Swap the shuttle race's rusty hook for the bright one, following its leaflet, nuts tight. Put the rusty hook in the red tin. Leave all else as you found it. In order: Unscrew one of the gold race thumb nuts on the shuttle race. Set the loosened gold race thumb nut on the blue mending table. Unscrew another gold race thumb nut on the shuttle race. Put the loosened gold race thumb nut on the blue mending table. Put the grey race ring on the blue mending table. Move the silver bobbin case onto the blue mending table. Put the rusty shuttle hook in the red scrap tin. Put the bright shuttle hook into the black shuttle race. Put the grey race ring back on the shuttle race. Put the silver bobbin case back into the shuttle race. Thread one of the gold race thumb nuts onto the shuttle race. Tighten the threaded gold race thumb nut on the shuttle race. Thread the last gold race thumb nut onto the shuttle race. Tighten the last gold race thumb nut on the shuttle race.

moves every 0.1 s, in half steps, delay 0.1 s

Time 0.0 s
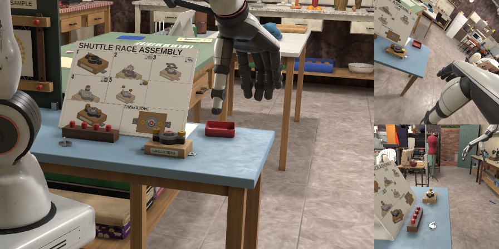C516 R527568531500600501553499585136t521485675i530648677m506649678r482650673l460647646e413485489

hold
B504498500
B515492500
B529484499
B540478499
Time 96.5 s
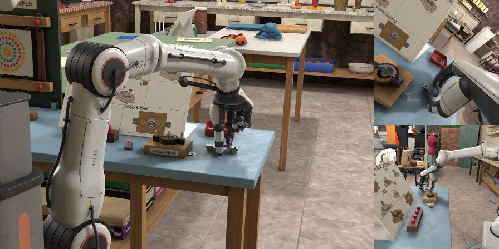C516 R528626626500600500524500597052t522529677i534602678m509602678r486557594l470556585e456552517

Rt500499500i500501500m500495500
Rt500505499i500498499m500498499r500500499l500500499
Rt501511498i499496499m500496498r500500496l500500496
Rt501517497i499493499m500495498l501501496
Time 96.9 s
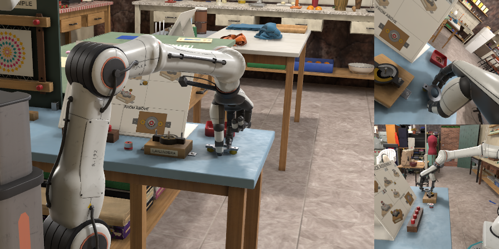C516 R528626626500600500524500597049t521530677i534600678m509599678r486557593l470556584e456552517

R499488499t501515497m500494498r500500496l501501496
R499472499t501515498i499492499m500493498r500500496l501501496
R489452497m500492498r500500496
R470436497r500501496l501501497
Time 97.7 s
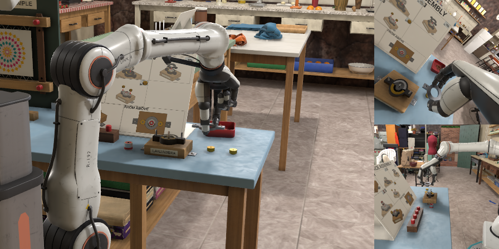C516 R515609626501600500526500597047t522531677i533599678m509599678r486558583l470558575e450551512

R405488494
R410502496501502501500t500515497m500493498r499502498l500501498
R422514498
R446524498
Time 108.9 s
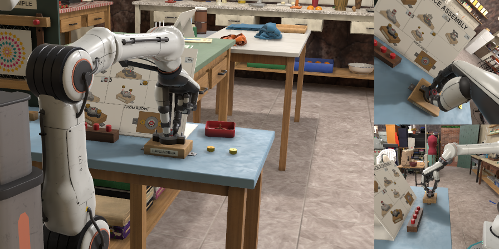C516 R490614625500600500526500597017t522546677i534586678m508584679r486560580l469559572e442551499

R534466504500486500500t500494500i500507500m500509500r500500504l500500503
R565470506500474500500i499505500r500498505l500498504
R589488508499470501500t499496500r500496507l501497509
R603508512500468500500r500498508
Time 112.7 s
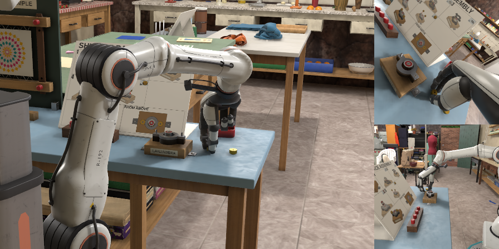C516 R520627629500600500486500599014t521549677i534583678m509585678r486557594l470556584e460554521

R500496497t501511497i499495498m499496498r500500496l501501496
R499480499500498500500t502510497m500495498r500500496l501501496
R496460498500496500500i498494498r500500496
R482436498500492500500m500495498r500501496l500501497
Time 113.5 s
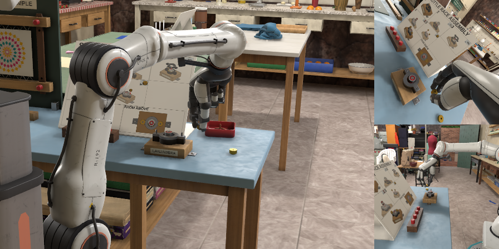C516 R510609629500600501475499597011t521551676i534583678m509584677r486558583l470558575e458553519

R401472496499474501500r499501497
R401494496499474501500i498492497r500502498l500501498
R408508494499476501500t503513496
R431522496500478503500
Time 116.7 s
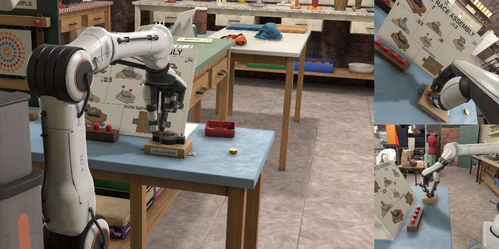C516 R480613627499600499524501597011t521551676i534582678m509584677r485561579l469560572e442551498

hold
R500498500500500500500
Rt504511497i498494498m499496498
Rt502504499i499498499m500498499
R499496499500498500500t500499500i500501500m500501500
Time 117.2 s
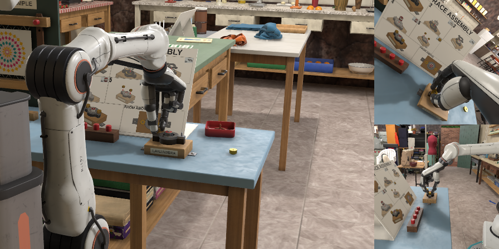C516 R480613627500600500527500596011t521551676i534582678m509584677r485561579l469560572e442551497

R500496497506498497500t500499500
R502498496513500496500t500498500i500502500m500502500
R514498498t500498500i500502500m500503500
R527498503i500503500
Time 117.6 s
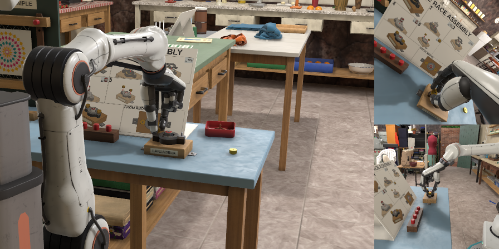C516 R480613627501600505526495596015t520549676i534584678m509586677r485561579l469560572e441552494

R508500512m500501500
R478500517t500500499m500498500
R460500512501500499500r501500500l499500500
R456500505t505505499i500499500
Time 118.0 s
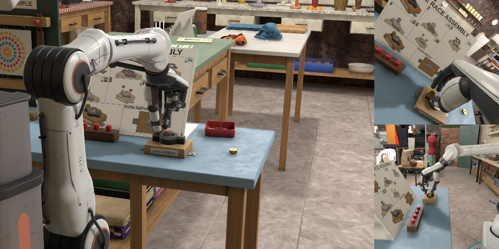C516 R481613629501600505526494596024t516542677i534586678m509587677r485561579l469560572e442551496

R468500491t505508499
R485500478t502503500i500501500r500499502l500500502
R508498473t500499500m500501500r499499505l502497506
R528498474m500501500r499498505l501498504
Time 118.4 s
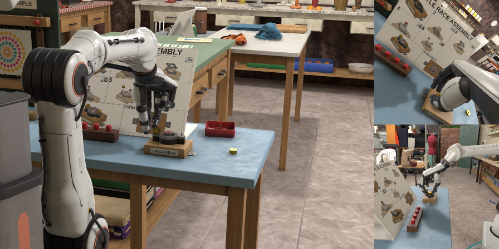C516 R475613628502600506526493596017t521548676i534586678m509587677r486560579l467560572e441552492

R543500482m499496499
R547502492m499491497r500499503l501500502
R534502507m500492498
R519502518m500498499r500500503l501500502
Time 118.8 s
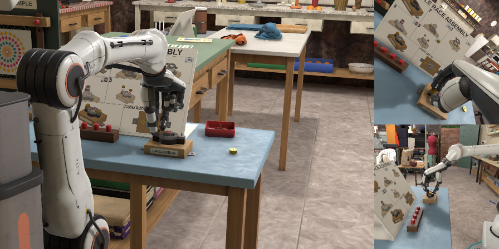C516 R481613625501600507526493596022t521546676i535591679m509588678r486558585l468557576e440552492

R492500521i499496499m500501500r500500502l501500502
R471498521i500499500m500502501r500500503l500500502
R458498514r500500503l500500502
R457500504t504504500i500501500r500499502l500499502
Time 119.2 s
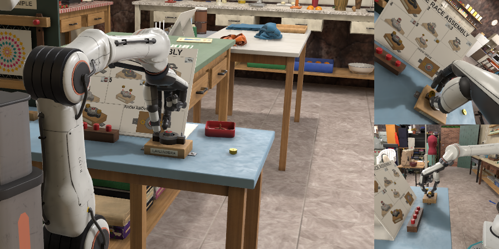C516 R481613629502600506526494596024t518541677i534587678m509587677r486558588l469557579e441551495

R469498490t504506500
R488498478t502502500r500499502l501499502
R511498474t501500500r500500502l501500502
R528500474t499499500r500500503l501500502
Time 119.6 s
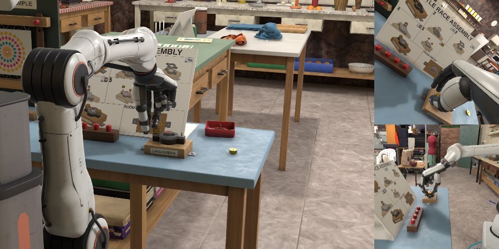C516 R475613628502600506526493596020t522546677i534587678m509588678r486557591l469556582e441552492

R542502483t499499500
R547502492m499492497r500500501
R535502506m499492497
R518502516m500498499
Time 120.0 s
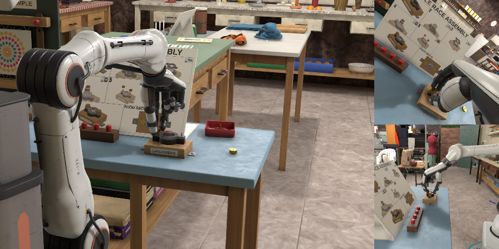C516 R482613625502600507526493596023t521545677i535591678m509588678r486557593l470556584e440552492

R493502522i499497500m500501501
R472498523m500502501l500500501
R460498515
R457498504t504505499i500501500
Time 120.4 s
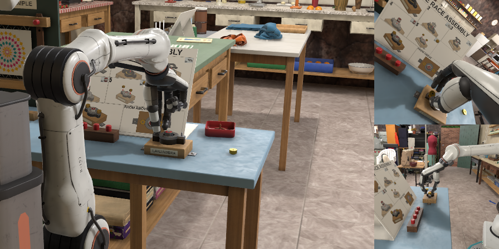C516 R481613630502600506526494596025t518541677i533587678m509587678r486557593l470556584e442551496

R469498490t504506499i500501500
R485498478t501502500
R510498475
R530498473t499499500
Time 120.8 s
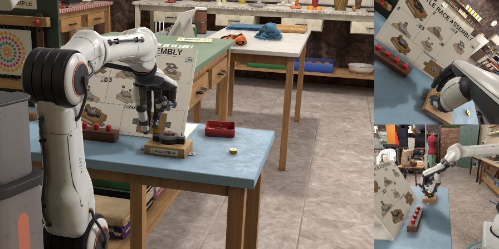C516 R474613628502600506526493596021t522546676i533588678m509588678r486557593l469556584e441552492

R543500482
R547502492m499492498
R534502507m500492498
R519504518i499496499m500498499
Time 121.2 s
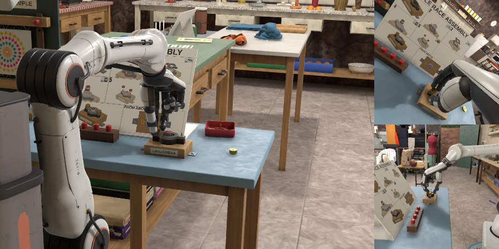C516 R481613625502600507526493596024t521545676i534591679m509589678r486557593l469556584e440552492

R493502522m500501500
R472498523
R461498514
R457498504t504505499i500501500
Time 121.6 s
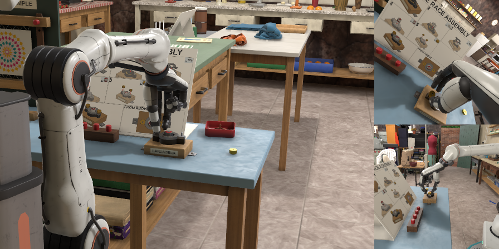C516 R481613630502600506526494596026t518541677i533587678m509587678r486557593l469556584e442551496

R469498490t504507499
R485498478t501502500
R510498472
R530498473
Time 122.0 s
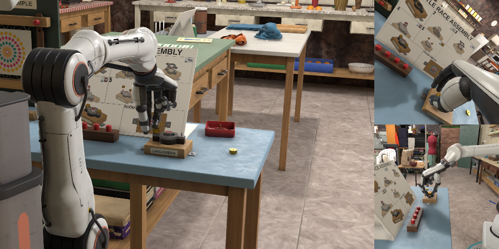C516 R474613628502600506526493596021t522546676i533588678m509588678r486557593l469556584e441552492

R543500482
R547502492m500492497
R534502507i500499500m500492498
R519504518m500498499
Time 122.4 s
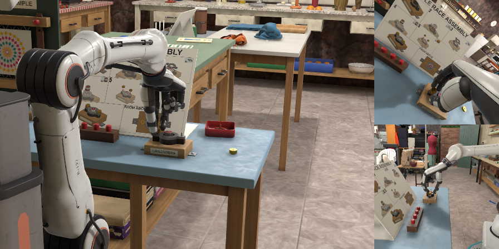C516 R481612625502600507526493596023t522545677i534591679m509589678r486557593l469556584e440552491

R493502522i500497499m500501500
R472498523i500499500m500502501
R460498515
R456498505
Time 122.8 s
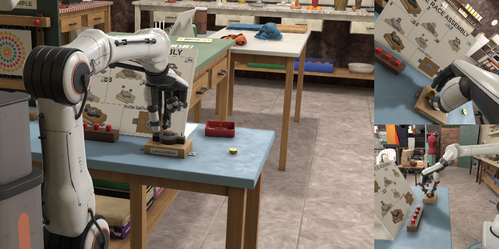C516 R481613629502600506526494596025t518541677i534587678m509588677r486557593l469556584e441551495

R469498490t503506499
R487500477t501502500
R510498472t500500499
R529498476t500499500
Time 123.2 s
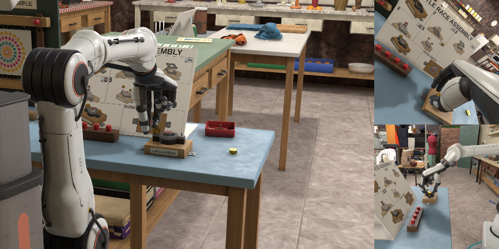C516 R475613628502600506526493596021t522546677i534587678m509588678r486557593l469556584e441552492

R542500483m499496498
R546502491m499492497
R521502505m499492497
R495502513m500498499
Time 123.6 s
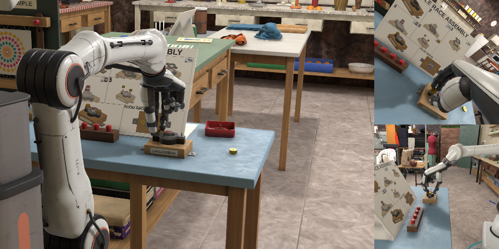C516 R481613625501600507526493596024t522545676i535591679m509589678r486557593l469556584e440552491

R485502511i499497499m500501500
Rm500502501
hold
Ri500501500
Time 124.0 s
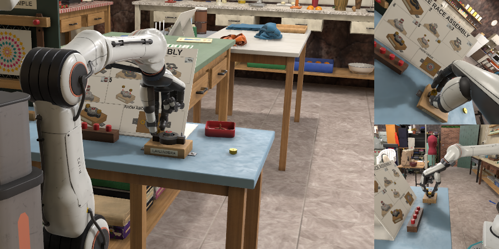C516 R480613627502600506526494596021t522545677i533587678m509588677r486557593l469556584e441552493

R499498499
R480498499
R463498498
R483498491
R515500481
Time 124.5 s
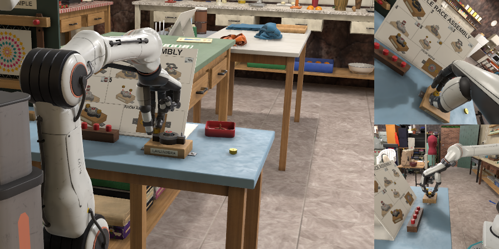C516 R476613627502600506526493596023t522545677i533588678m509591679r486557593l469556584e441552492

R539502483m500495498
R546502491m500492497
R534502507m500493498
R519504518m500499500
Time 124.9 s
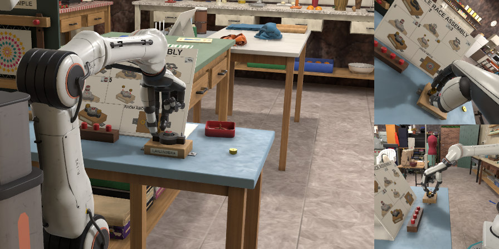C516 R481613625502600507526493596023t522545677i534591678m509588677r486557593l469556584e440552492

R493502522i500497500m500501501
R472498523i500499500m500502501
R461498514
R457498504t503505499
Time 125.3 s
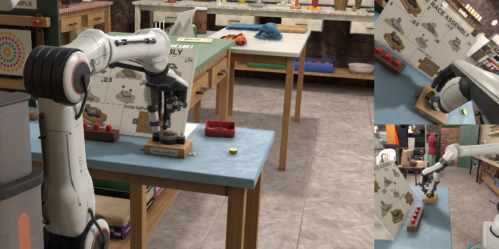C516 R481613630502600506526494596026t519541677i534587678m509587678r486557593l469556584e441551496

R469498490t503506499
R488498478t501502500
R511498474
R528500474t499499500
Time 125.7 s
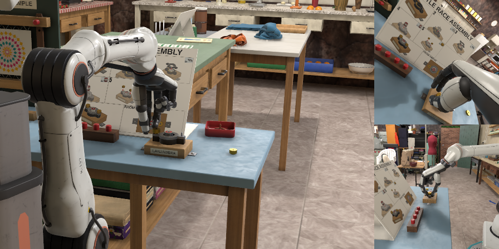C516 R475613628502600506526493596021t522546676i533587678m509588678r486557593l469556584e441552492

R542502483
R547502492m499492497
R534502507m499493497
R519502518m500498499
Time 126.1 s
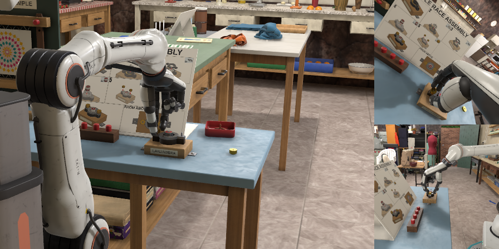C516 R482613625502600507526493596024t521545676i534590679m509589678r486557593l469556584e440552492

R493502522m500501500
R472498523m500502501
R458498514t501501500
R455498504
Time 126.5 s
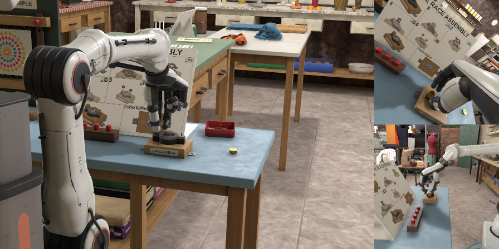C516 R481613630502600506526494596026t518541677i533588678m509587677r486557593l469556584e442551496

R469500490t504507499
R488500478t501502500
R511498474
R528498474
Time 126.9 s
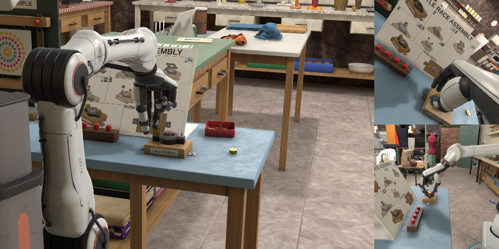C516 R475613628502600506526494596021t522546676i533588678m509588678r486557593l469556584e441552492

R542500483t500499500m500496499
R546502494m500492498
R534502507m500493498
R518504516m500499500
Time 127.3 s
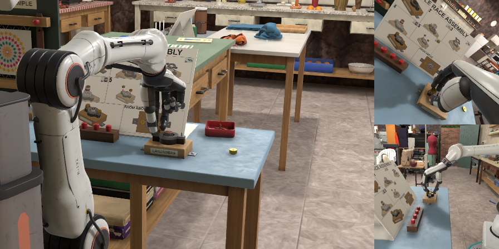C516 R482613625502600507526493596023t522545677i534590678m509588678r486557593l469556584e440552492

R493502522m500501500
R472498523
R461498514t500501500
R457498504t503505499
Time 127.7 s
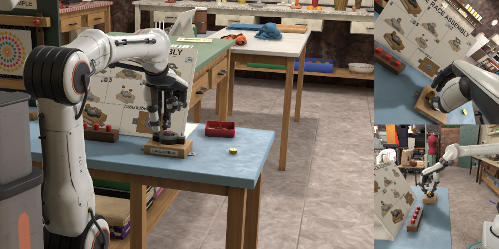C516 R481613630502600506526494596026t518541677i533588678m509587678r486557593l469556584e442551496

R468498491t503507499
R485500478t501502500
R510498472
R531498474t500499500
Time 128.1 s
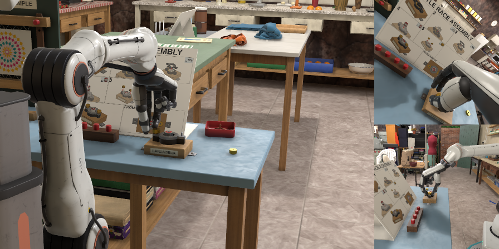C516 R474613628502600506526494596020t522546676i533588678m509588678r486557593l469556584e441552492

R545500484
R546502491m499493498
R520502504499502501500m499494498
R494504514497500500500m500499500
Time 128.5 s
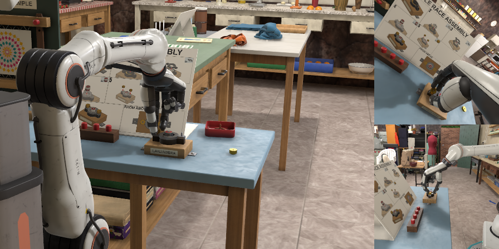C516 R481612625501600507526493596023t521545676i534590678m509588678r486557593l469556584e440552491

R485504511497482500500
R494498503500462500500m500501501
R504494499500454500500m500501500
R504496499500448500500
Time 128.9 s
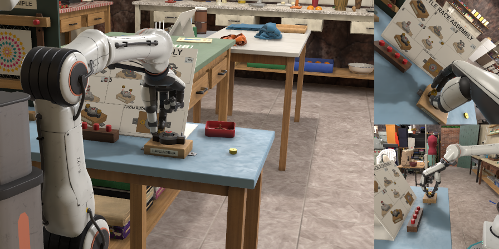C516 R480613627501600506513494599021t521545676i533588678m509587678r486557593l469556584e441551495

R503498500501444501500
R503498500501442504500
R504502502500438503500
R504506502500440503500
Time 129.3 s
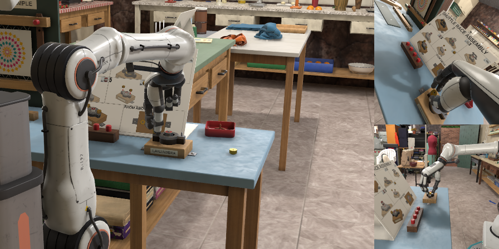C516 R480612627499600506472494596021t521545676i533588678m509588678r486557593l469556584e444551504

R503504500500466503500
hold
hold
R501498499499500501500
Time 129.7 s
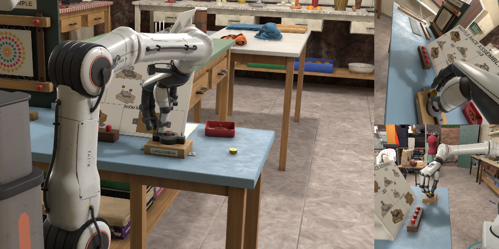C516 R481613627497600506446493584021t522545676i533588678m509588678r486557593l469556584e449551512

hold
Rt500503500i500497500m500497500
Rt500504500i500496500m500495500
R499500499500502500500i500495500
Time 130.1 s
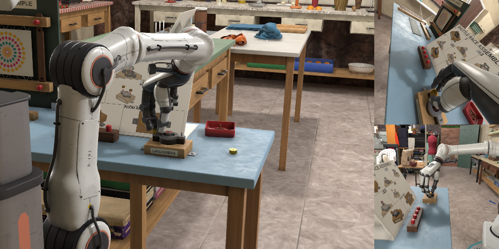C516 R481613627497600505446494584020t522546676i533587678m509588678r486557593l469556584e450551512

Rt500504500i500495500m500495500
R500498497500510500500t500499500i500495500m500501500
R500498497500534500500i500498500
R499500499501556499500t500505499i500498499m500497499l501500499
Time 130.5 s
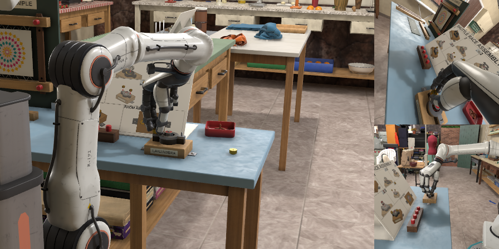C516 R481613628497600505449494586014t521548677i534582678m509584678r486557593l469556584e449551511

R497498497501562499500t501511497i499496498m500493498r500500496l501500497
R499498496501558499500t501516496i498494498m499491497l501501496
R500498497502554496500i498494498r500500496
R499498499502550496500t503514496i498493498m499491496r500500496l501501496
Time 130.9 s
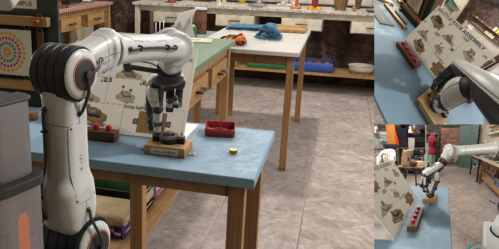C516 R480613627498600505490494599011t520550676i534581678m509584678r486557590l470556582e442551500

R499498499501550499500r500500496
R500498500501548499500t504513496r500501496l500501497
R500498500500548497500r500501496l500501497
R499498499500548497500
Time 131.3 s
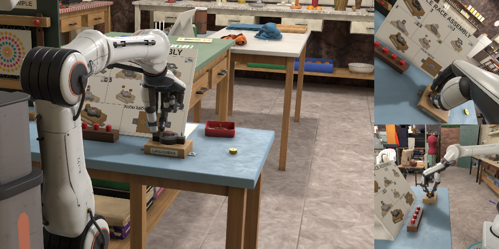C516 R480614627501600506528494596010t520550676i533581678m508584678r486557586l470557578e441552493

R500498500501548499500r500501496l500501497
R500498500500554500500
R500498500499560499500t506514496r499501497l500501497
R500496500499566499500
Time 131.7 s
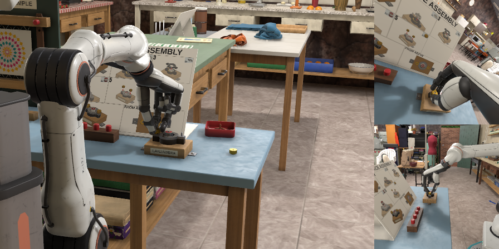C516 R480614628502600505561494579011t518550676i533580678m508584678r486559582l469559574e443552493

R503498500499572499500t506513496i499495498m500489495r499502498
R503500500497582497500i499495498m500487495
R501504501496588498500t500505499i500499500m500493498r500502500
R500506503497588500500t499502500m500497499r500501501l501499501
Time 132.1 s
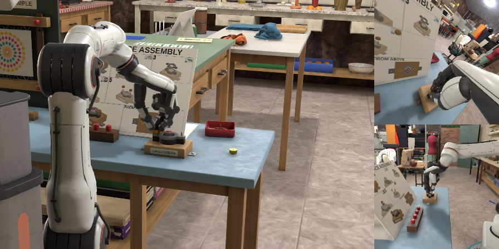C516 R480612628506600504594493534000t523558674i533576676m509580677r486560579l469559572e445551506

R498508504496582501500t500502500m500497499r500500502l501499502
R498508504496558501500t501503499i500499499m500496498
R498508504496524501500t502504499i500498499
Rt503504498m499495497r500501499
